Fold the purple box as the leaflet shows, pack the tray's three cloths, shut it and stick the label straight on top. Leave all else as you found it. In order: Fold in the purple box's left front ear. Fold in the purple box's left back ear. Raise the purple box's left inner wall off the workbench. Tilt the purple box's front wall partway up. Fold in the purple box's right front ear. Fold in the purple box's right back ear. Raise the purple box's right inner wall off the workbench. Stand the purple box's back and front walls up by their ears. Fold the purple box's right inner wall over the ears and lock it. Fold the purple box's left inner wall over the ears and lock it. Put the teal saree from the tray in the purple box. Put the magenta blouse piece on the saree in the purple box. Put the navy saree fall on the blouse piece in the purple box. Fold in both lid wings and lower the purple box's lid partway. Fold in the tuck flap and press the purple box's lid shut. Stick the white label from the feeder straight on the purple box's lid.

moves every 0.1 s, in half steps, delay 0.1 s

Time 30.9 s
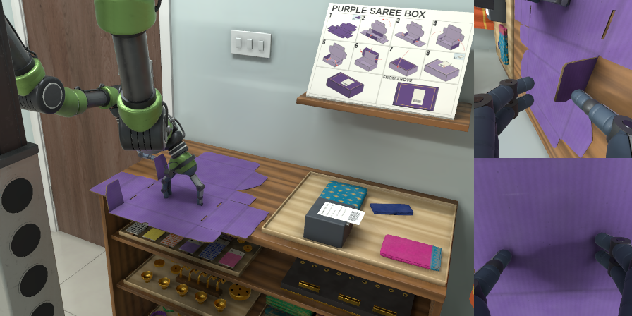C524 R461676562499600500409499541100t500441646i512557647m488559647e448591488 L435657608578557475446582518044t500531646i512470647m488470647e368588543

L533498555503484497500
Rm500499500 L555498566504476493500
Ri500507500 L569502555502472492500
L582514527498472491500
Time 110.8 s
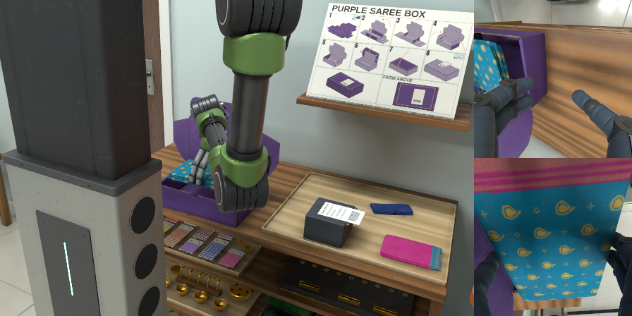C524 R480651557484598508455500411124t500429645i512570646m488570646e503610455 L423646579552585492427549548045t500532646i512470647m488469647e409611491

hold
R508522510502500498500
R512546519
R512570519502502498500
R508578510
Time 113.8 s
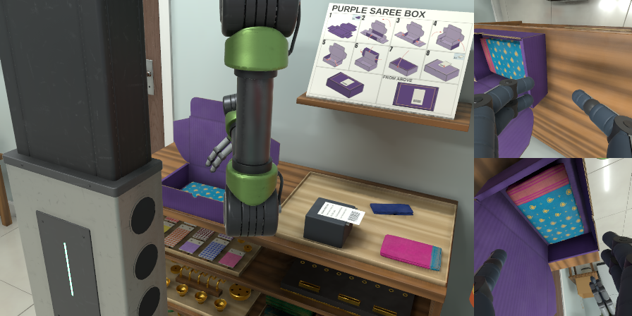C524 R499633546465586537425498434118t500432647i512567648m488568648e507611433 L423646578552585492427549548045t500532646i512470647m488469647e409611491

R612414477517572553500m500502499
R622430489509576558500
R630446497505580561500
R636464505500584564500
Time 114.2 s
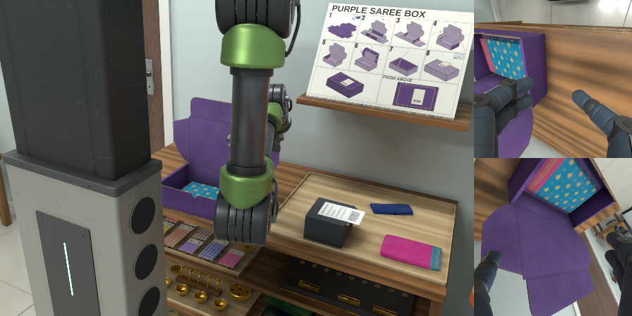C524 R516620544461570560409476467125t500428646i512570647m488571647e504610426 L423646578552585492427549548045t500532646i512470647m488469647e409611491

R639478509499588566500
R636492509499590567500
R630500507501592568500
R620508503503596566500
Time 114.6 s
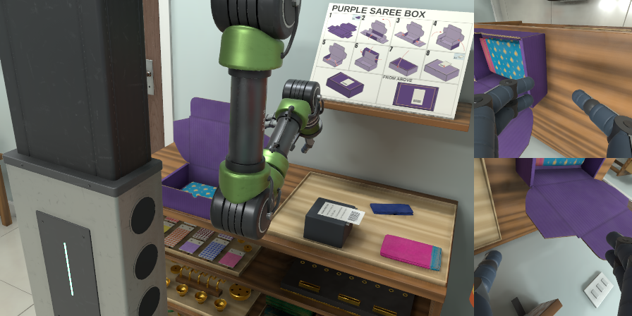C524 R539616545470556577418443510125t500428646i512570647m488571647e504611434 L423646579552585492427549548045t500532646i512470647m488469647e409611491

R609516498506598563500
R598522492509600560500
R590526484512602556500
R581530478515604553500
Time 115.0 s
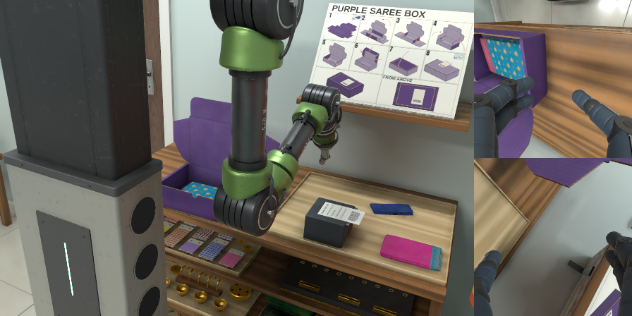C524 R559619545502546589465417544125t500428646i512570647m488571647e506611438 L423646578552585492427549548045t500532646i512470647m488469647e409611491

R576532472517604551500
R572534465522606548500
R569534460524606547500
R566536456524606547500
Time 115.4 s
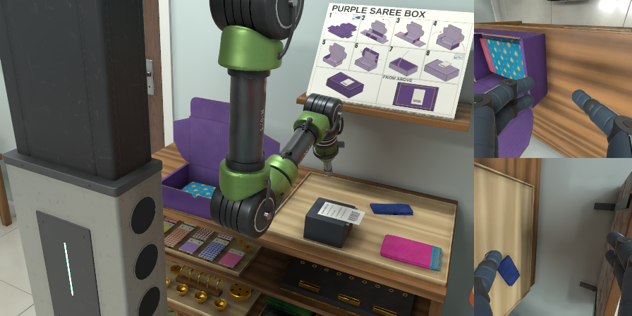C524 R570623541536542583509410542125t500428646i512570647m488571647e504611436 L423646578552585492427549548045t500532646i512470647m488469647e409611491

R564538453526606547500
R563538451526606547500
R561542448529604546500
R561544450530604546500
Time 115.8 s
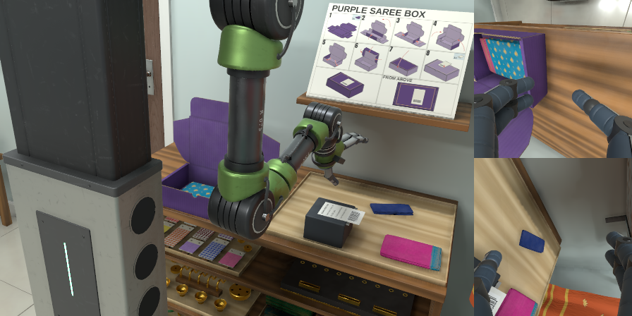C524 R581630534567546559549413512125t500428646i512570647m488571647e503611435 L423646578552585492427549548045t500532646i512470647m488469647e409611491

R561548450530604548500
R560548452532604548500
R560550454532602548500
R560552454532602548500
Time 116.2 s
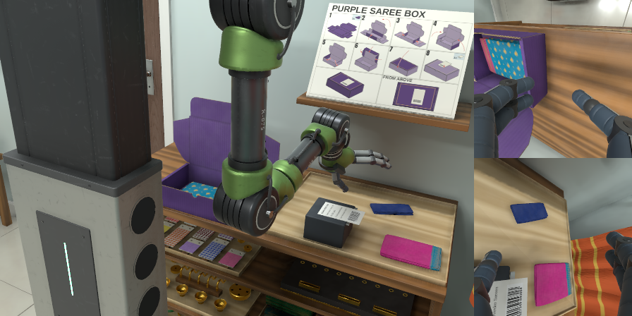C524 R591638525578558525563431464125t500428646i512570647m488571647e506611438 L423646578552585492427549548045t500532646i512470647m488469647e409611491

R562552455534602549500
R563554451534602547500
R561554448536602547500
R562554444537602545500
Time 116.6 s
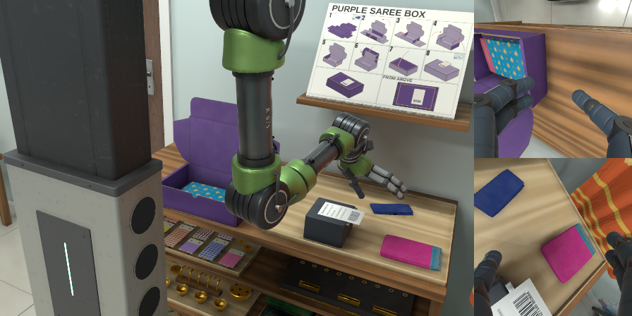C524 R601647517566575496545457422125t500428646i512570647m488571647e511611444 L423646579552585492427549548045t500532646i512470647m488469647e409611491

R561554442539602544500
R558554437540602540500
R556554435541602538500
R555554431543602535500
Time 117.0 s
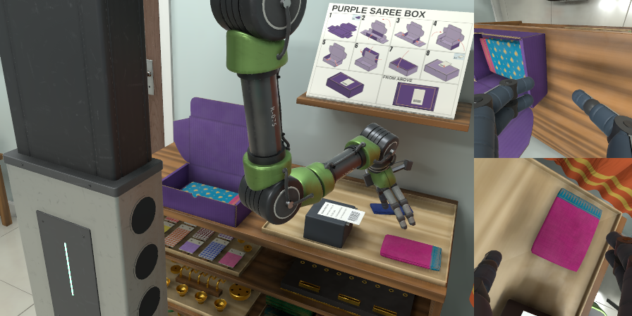C524 R610656507539591484500482402125t500428646i512570647m488571647e518610448 L423646578552585492427549548045t500532646i512470647m488469647e409611491

R550552434542598532500
R536536451532572522500
hold
R507506489507516504500
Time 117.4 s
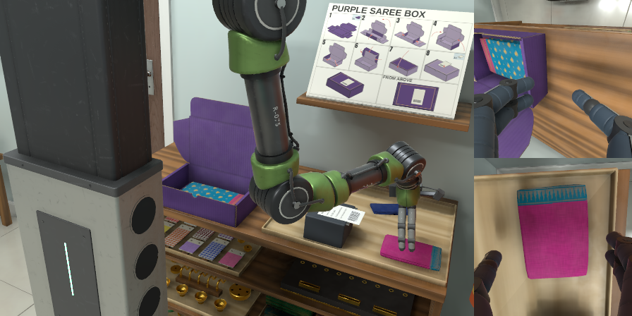C524 R617664498516598490455499411125t500428646i512570647m488571647e523609448 L424646578552585492427549548045t500532646i512470647m488469647e409611491

hold
hold
R498498498
R501506496500496500500
R504520491500492500500
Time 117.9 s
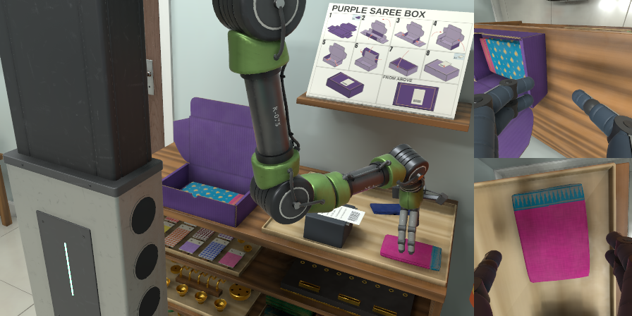C524 R618665497515599492451500413125t500428646i512570647m488571647e524609448 L423646578552585492427549548045t500532646i512470647m488469647e409611491

R505534489500492500500
R504544493
R501546494500496498500
R498542498
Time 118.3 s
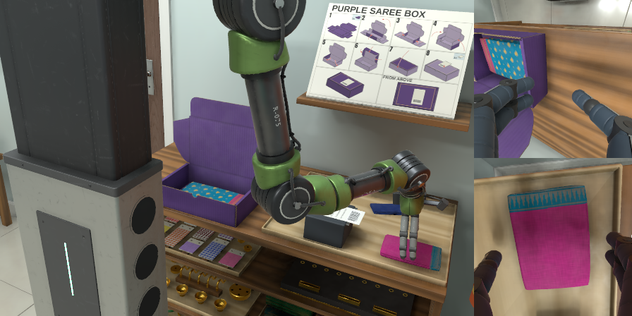C524 R618669496515599492454500411125t500428646i512570647m488571647e524609448 L423646578552585492427549548045t500532646i512470647m488469647e409611491

R498530498
R498518498
hold
hold
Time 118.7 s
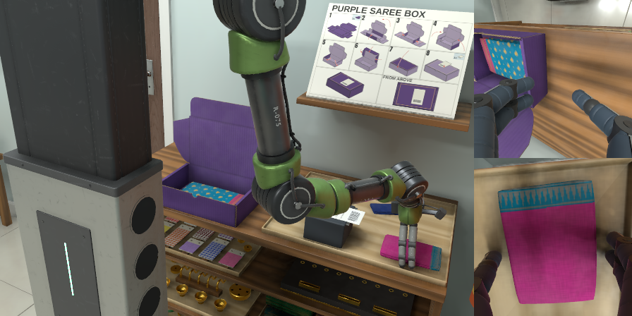C524 R618675496516598492455500411125t500428646i512570647m488571646e524609448 L423646578552585492427549548045t500532646i512470647m488469647e409611491

R498502500500500500500t500508500i500493500m500491500
Rt500512500i500489500m500487500
Ri500489500
Rt500511499i500490499m500485501
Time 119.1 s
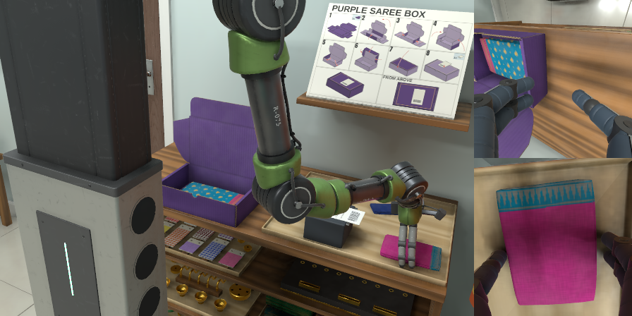C524 R618675496515598492455499411110t500437646i512562647m488567645e525609448 L423646578552585492427549548045t500532646i512470647m488469647e409611491

Rt500504501i500498500m500493502
Rt500515501i500489501m500484503
Rt500526501i500479502m500476503
Rt500530499i500474501m500472502
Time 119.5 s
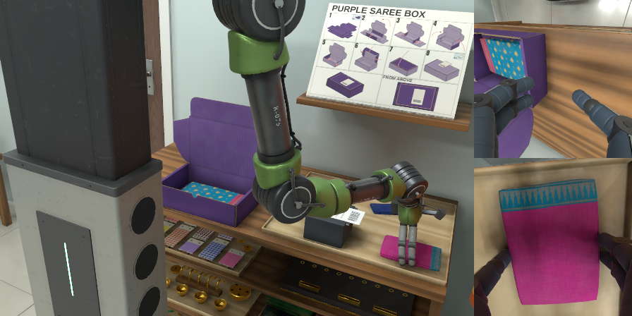C524 R618675496515598491455499411100t500443646i512560647m488562646e525609448 L423646578552585492427549548045t500532646i512470647m488469647e409611491

Rt500529498i500470500m500472501
Rt500529498i500469500
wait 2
R500482500
R500464500
R500444498
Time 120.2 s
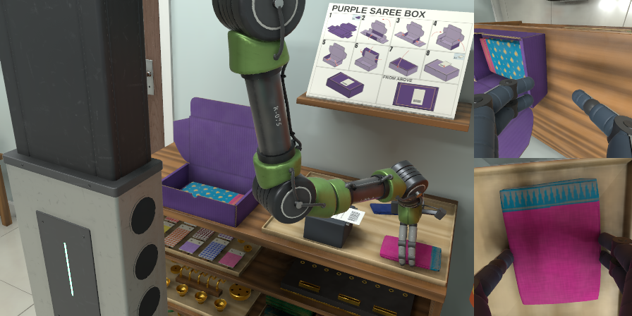C524 R618675496515599491455499411097t500445646i512559647m488560646e525609448 L423646578552585492427549548045t500532646i512470647m488469647e409611491

R500438502502498502500
R498444528505490515500
R496452561508480528500
R486450587510472537500
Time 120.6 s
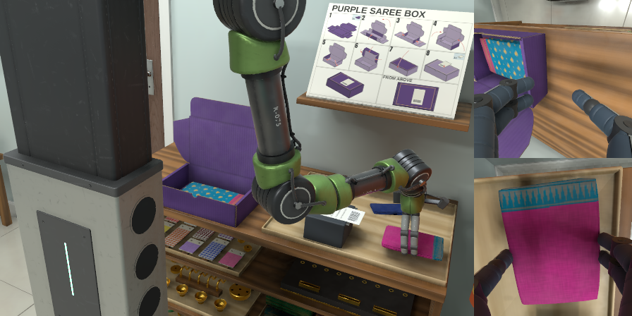C524 R618666497513599493456499410097t500444646i512559647m488559646e525609448 L423646578552585492427549548045t500532646i512470647m488469647e409611491

R473446600511464540500
R450440601510462535500
R429438596508460527500
R405442583505460515500
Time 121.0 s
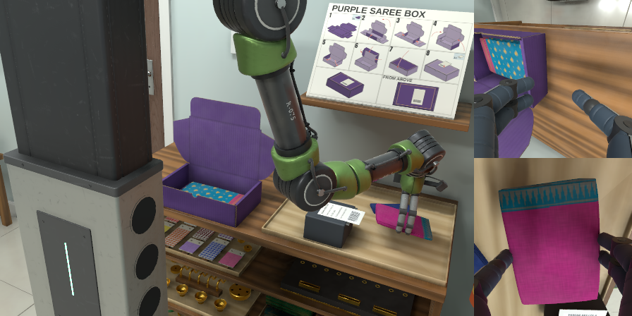C524 R615658512494600499473498404097t500444646i512559647m488559646e537605455 L424646579551585492427549548045t500532646i512470647m488469647e409611491

R391446571503460507500
R377454554500458498500
R368460537500456492500
R362470520500452490500m500475500
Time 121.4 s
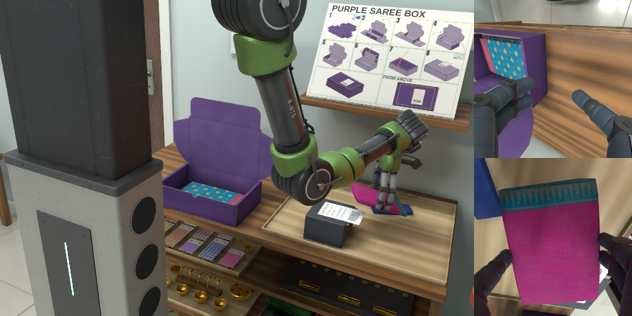C524 R599650525489599499495498400097t500444646i512559647m488559646e534605459 L423646578552585492427549548045t500532646i512470647m488469647e409611491

R358480508501450488500
R356490500502450490500
R355498497502450492500
R355502497504454493500
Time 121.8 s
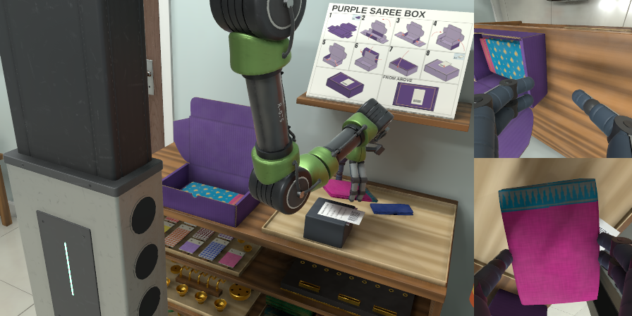C524 R577646528496600497522498402097t500444646i512559647m488559646e522609454 L423646578552585492427549548045t500532646i512470647m488469647e409611491

R357506498503456495500
R356506500505458495500
R358506502505460495500
R357506506505460495500
